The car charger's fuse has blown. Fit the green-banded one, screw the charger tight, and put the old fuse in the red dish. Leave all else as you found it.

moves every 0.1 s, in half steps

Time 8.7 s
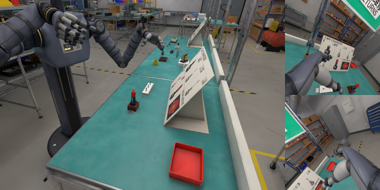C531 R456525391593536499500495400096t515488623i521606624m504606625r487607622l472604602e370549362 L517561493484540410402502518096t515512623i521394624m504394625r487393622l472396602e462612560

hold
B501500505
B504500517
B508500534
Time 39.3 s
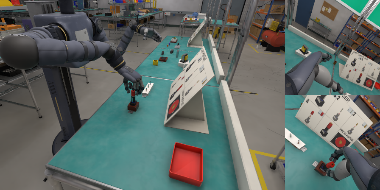C531 R492598417499600501598501482029t515525624i524568625m507568625r490540566l479539560e419535357 L519561544521540411403503478096t515512623i521394624m504394625r487393622l472396602e443612584

R502502501497604501500e604484547
R502500501497604501500t500504500i500497500m500496500
R500498500497604501500t500505500i500496500m500495500e596492559
R499500502499598502500t500505500i500496500m500495500e580488557
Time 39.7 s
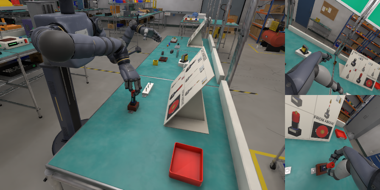C531 R492598417500600501552501414022t516528624i524565625m507565625r490540566l479539560e439533368 L519561544521540411403502478096t515512623i521394624m504394625r487393622l472396602e443612584

R499500502499562502500t499505500i500496500m500495500
R500500500497524501500t499504500i500496500m500495500
Rt500504500i500496500m500495500
Rt500500499i500496500m500500499
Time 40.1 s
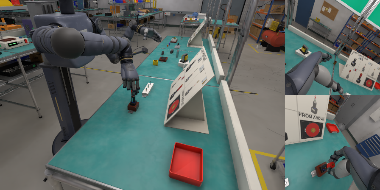C531 R492598417500600500534500406015t515531625i524561625m507561626r490540566l479539560e446532373 L519561544521540411403502478096t515512623i521394624m504394625r487393622l472396602e443612584

Rt500500499i500496500
R500500500501476503500i500495500
R500500500502434501500t500504500i499500500m499498500e451492463
R498500499500402500500t501510498i499499499m499495499r500500498l500500499
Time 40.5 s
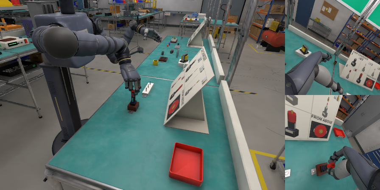C531 R493598417499600500561501421015t515531624i524558626m506562625r490540566l479539560e441531369 L520561544521539411402502478096t515512623i521394624m504394625r487393622l472396602e443612584

R496500498500392500500t501512497i499498498m499494498r500500497l500500497
R496500498500392500500t500511497i499496498m500494498e394508443
R498500499501392498500t499511496i499495498m500493497r500500497l501500497
R500500500501398498500r500500497l501500498
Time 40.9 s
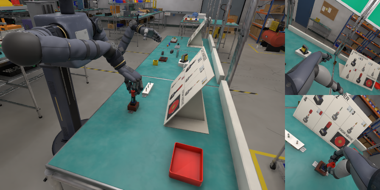C531 R492598417499600499599501488012t517533624i524558625m506561625r490540562l479540556e421533358 L519561544521539411403502478096t515512623i521394624m504394625r487393622l472396602e443612584

R500500500502410501500l501500498e435502478
R500500500502418501500t498511497r500500497l500500498
R500500500503424499500l500500498
R501500498503428499500
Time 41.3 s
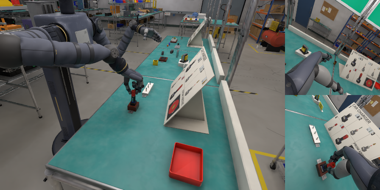C531 R492598417499600499589501546012t516533624i524558625m506561625r491540559l479540554e412533355 L519561544521539411403502478096t515512623i521394624m504394625r487393622l472396602e443612584

R501500498501430498500r500501498l500501498
R501500498501428498500
R500498500500424500500e526526505
R502500501502422501500t498511496r499501498l500501499e536538507
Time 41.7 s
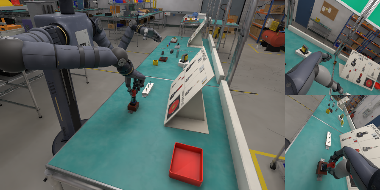C531 R492598417500600499553501585012t516533624i524558624m506561625r491541558l479541552e414536355 L519561544521540411403502478096t515512623i521394624m504394625r487393622l472396602e443612584

R500500500502412501500 Le498498499
R500500500500400500500e569522521
R500500500500392500500t498511497m500493497r500502499
R500502500500392500500e587510540 Le500500500
